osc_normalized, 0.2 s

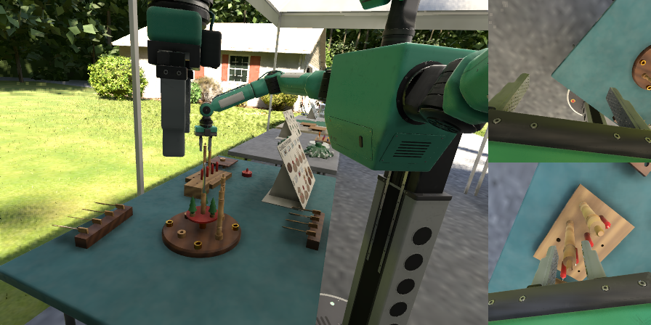R 534 -665 156, 0 0 -100, -98 -21 0, 34. L 589 368 450, 0 0 -100, 0 -100 0, 110. Base. Camera 564 685 515, -17 -94 -30, -98 15 8

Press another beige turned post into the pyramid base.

[0.001, 0.005, -0.001, 0.000, 0.000, 0.000, 0.39, 0.000, 0.000, 0.000, 0.000, 0.000, 0.000, -1.00, 0.000, 0.000, 0.000]
